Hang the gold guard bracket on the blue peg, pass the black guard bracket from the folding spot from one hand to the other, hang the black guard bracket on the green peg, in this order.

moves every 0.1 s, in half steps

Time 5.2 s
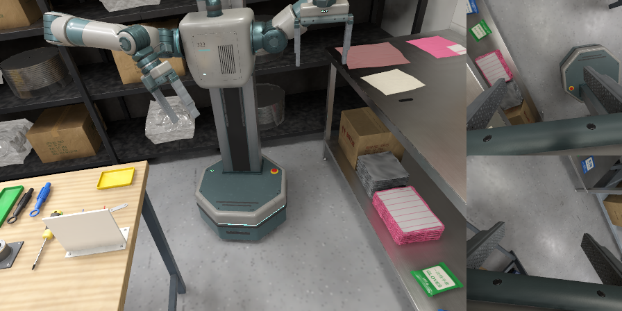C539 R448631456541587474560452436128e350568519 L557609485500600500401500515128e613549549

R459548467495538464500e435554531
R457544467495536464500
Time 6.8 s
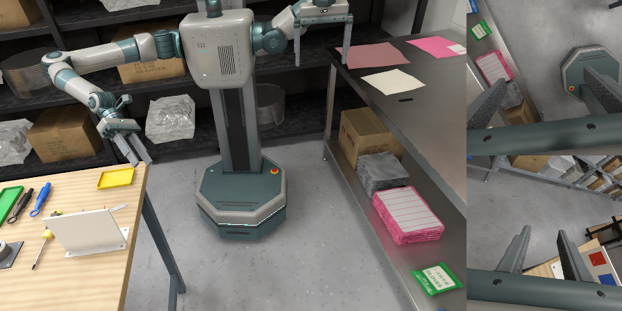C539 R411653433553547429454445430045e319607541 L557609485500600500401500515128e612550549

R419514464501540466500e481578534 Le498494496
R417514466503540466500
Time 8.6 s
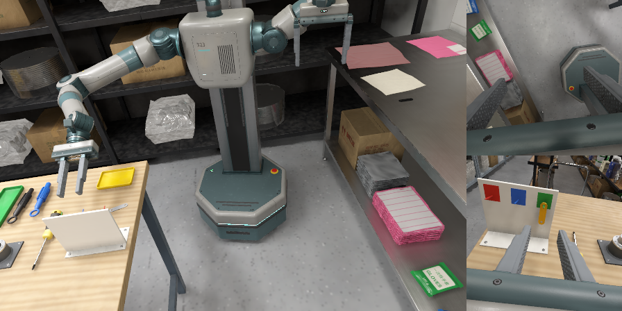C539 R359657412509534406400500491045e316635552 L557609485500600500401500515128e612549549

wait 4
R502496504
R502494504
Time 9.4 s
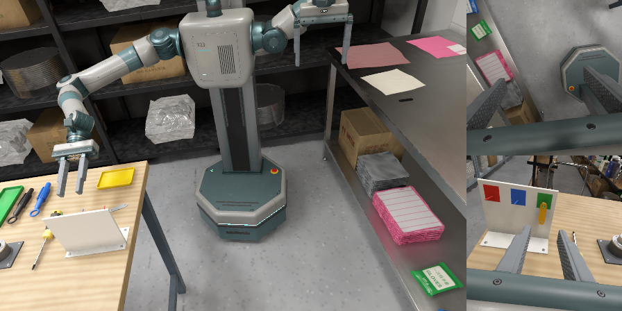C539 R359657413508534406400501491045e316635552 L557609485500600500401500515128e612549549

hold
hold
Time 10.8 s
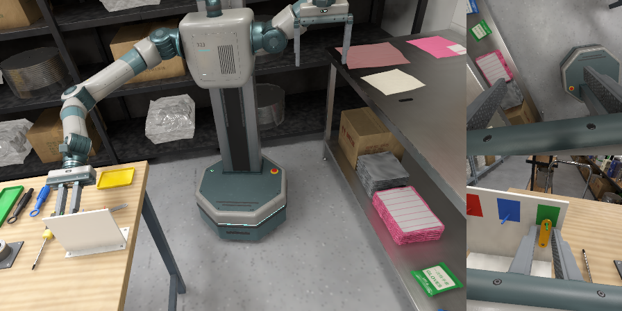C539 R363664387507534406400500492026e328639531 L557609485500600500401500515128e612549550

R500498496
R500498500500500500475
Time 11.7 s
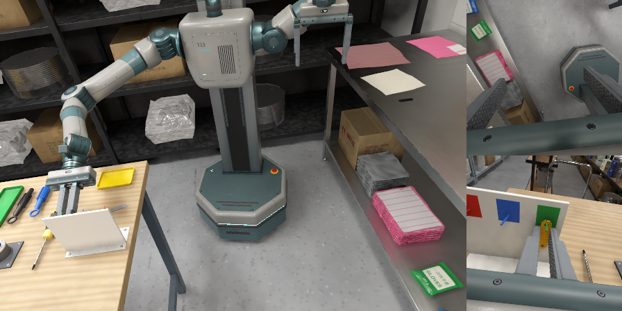C539 R363664387507535406400500492015e329639530 L557609485500600500401500515128e612549550

R497486536
R497486540
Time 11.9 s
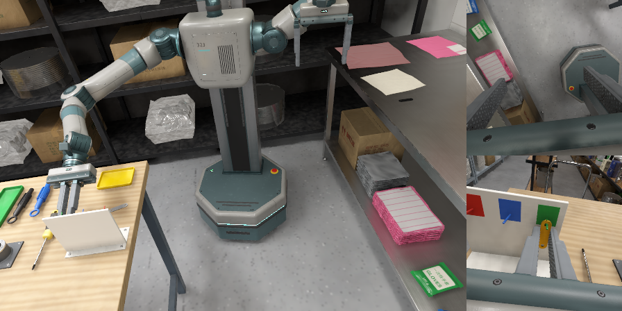C539 R363663390507535406400500492015e327639532 L557609485500600500401500515128e612549550

R499486546
R507486546
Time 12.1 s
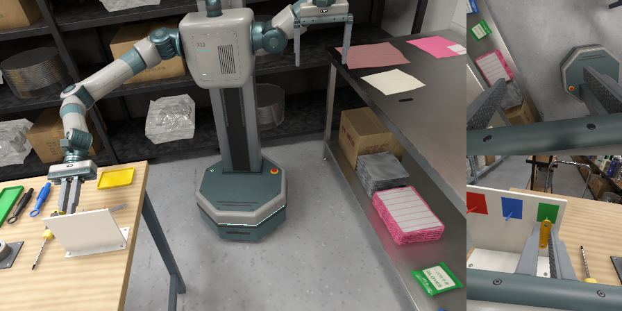C539 R363662393507535406400500492015e326639535 L557609485500600500401500515128e612549550

R531488539e490500516
R557492527
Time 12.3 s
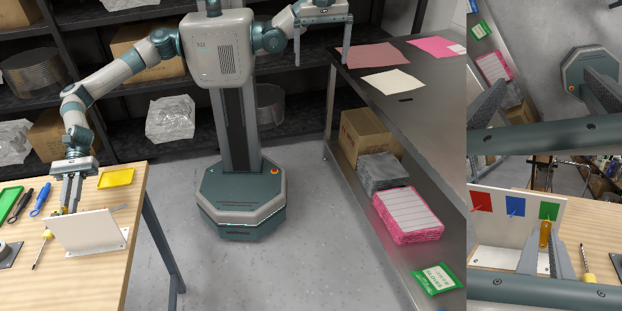C539 R364661396507535406400500492015e324639537 L557609485500600500401500515128e612549550

R576496515
R578498508
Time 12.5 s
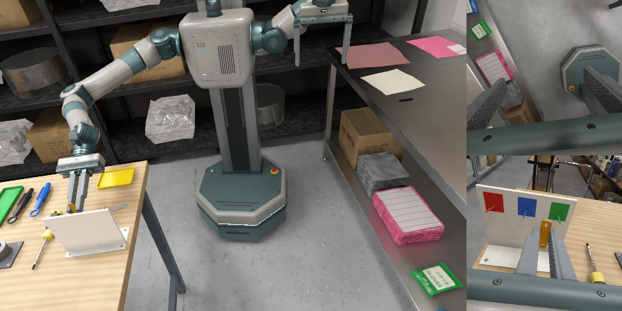C539 R369661398507535406400500492015e325640536 L557609485500600500401500515128e612549550

R560500495
R538502485
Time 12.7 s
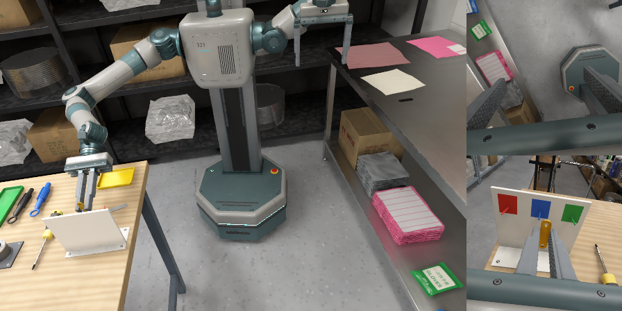C539 R375661398507535406400500492015e327641534 L557609485500600500401500515128e612549549

R518504484
R508502490
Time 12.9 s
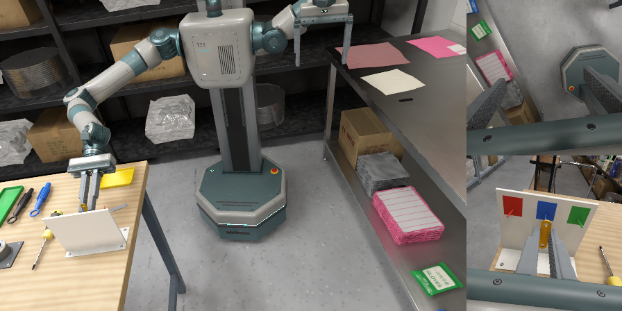C539 R377661396507535407400500492015e328642532 L557609485500600500401500515128e612549549

hold
hold
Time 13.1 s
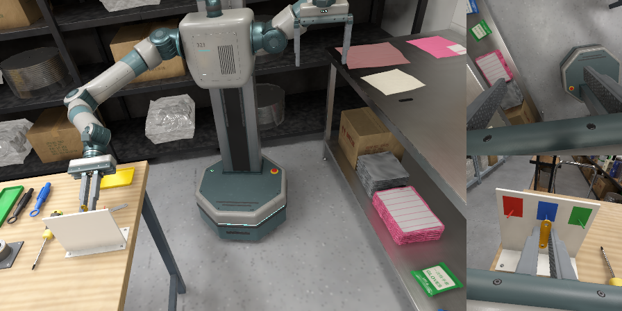C539 R377661395507535406400500492015e329643532 L557609485500600500401500515128e612549550

hold
R500498500
R500500496
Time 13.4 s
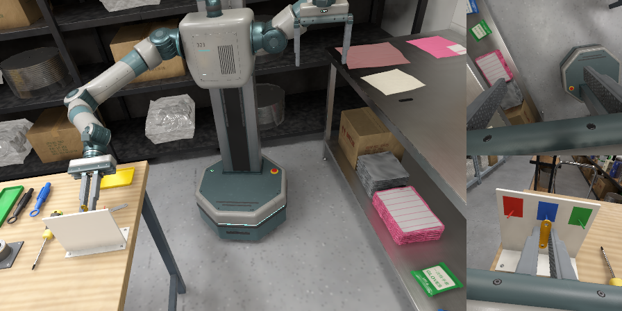C539 R377661395507535406400500492015e329643532 L557609485500600500401500515128e612549550

R500500492
R502500490
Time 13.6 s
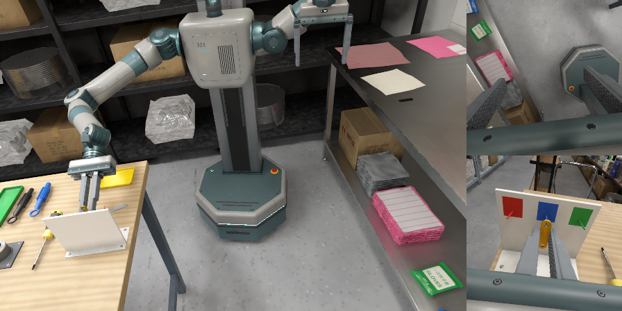C539 R377662395508535406400500492015e329643531 L557609485500600500401500515128e612549550

R502502488
R500502488
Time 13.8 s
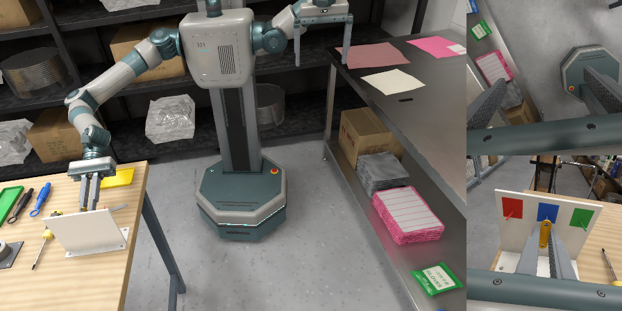C539 R378662393508535406400500492015e330643530 L557609485500600500401500515128e612549550

R500502488
R500500490
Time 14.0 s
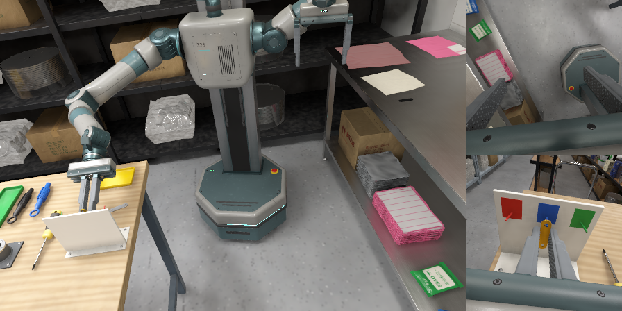C539 R378662392508535406400500492015e331643530 L557609485500600500401500515128e612549550

R500500490
R500502490
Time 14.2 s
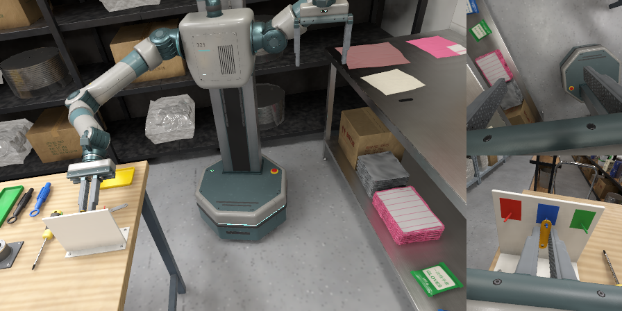C539 R377663391507535406400500492015e331643529 L557609485500600500401500515128e612549550

R502502488
R502502488e508496488
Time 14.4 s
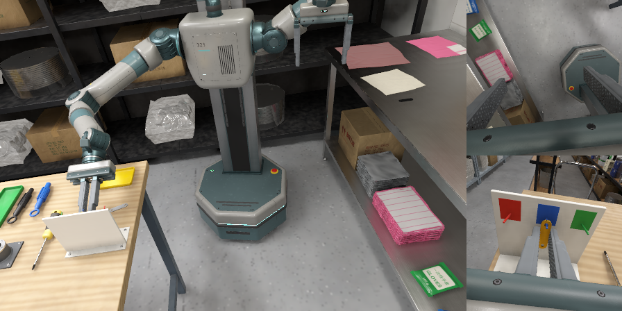C539 R378663390507535406400500492015e332643528 L557609485500600500401500515128e612549550

R500502492
R500500496
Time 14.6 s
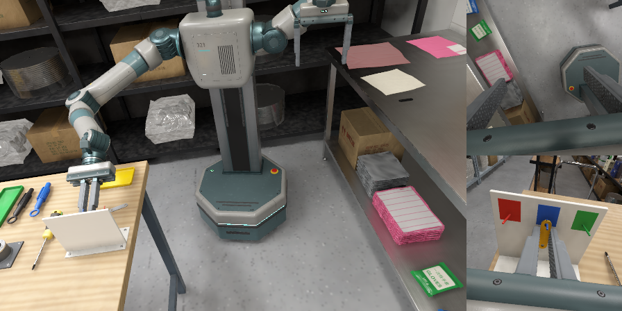C539 R378663389507535406400500492015e332643527 L557609485500600500401500515128e612549550

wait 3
R500498502500500500517
hold
hold
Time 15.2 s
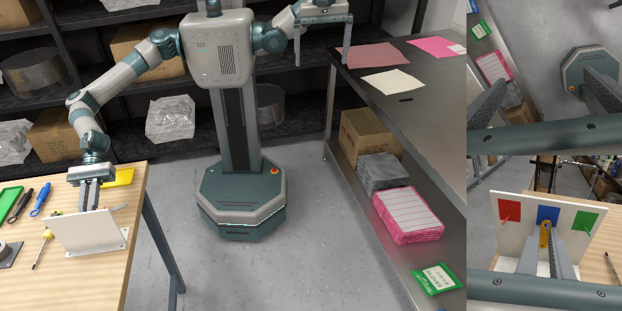C539 R378663389507535406400500492015e332643527 L557609485500600500401500515128e612549550

hold
hold
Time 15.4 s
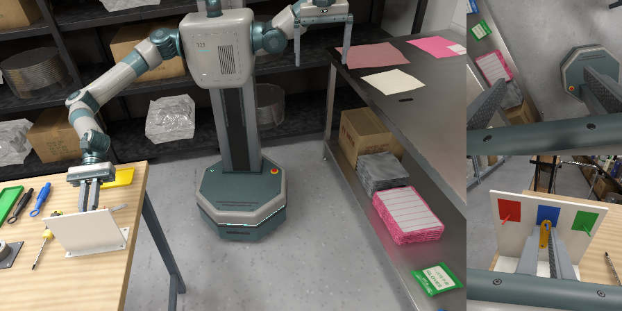C539 R378663389507535406400500492023e332643527 L557609485500600500401500515128e612549550

hold
hold
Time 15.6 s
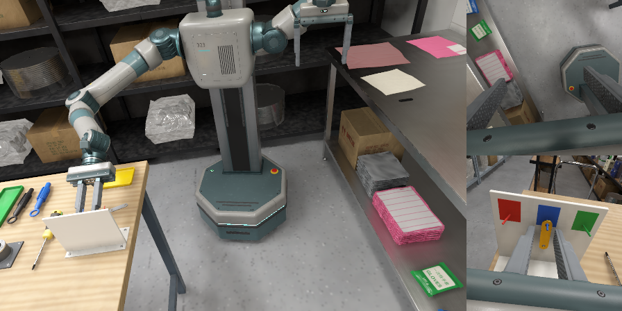C539 R378663389507535407400500492032e332643527 L557609485500600500401500515128e612549550

hold
R498496514
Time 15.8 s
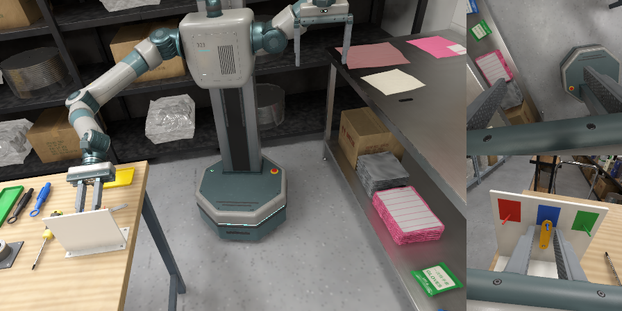C539 R378663389507535407400500492032e332643527 L557609485500600500401500515128e612549550

R497492534
R495484558500500500503
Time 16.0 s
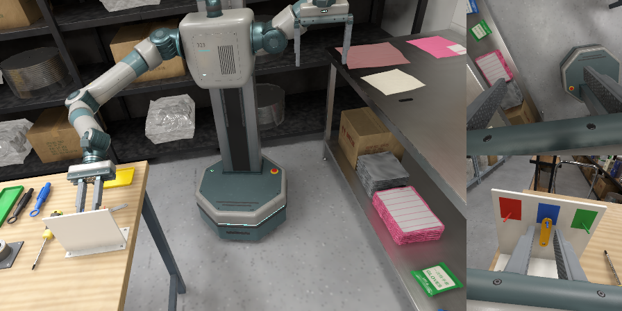C539 R378663391507535407400500492032e332643528 L557609485500600500401500515128e612549550

R494472578
R492466584e459486553
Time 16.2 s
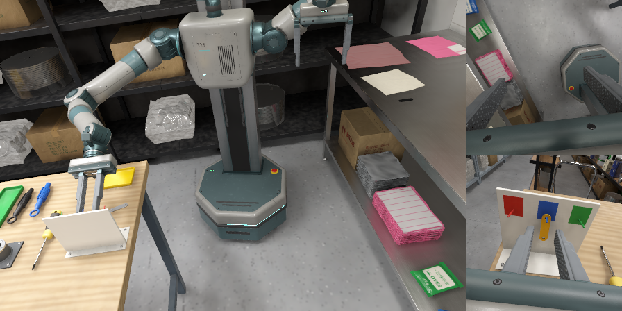C539 R377661398507535406400500492035e329643532 L557609485500600500401500515128e612549550

R495466576e463484549
R497474556e473484535
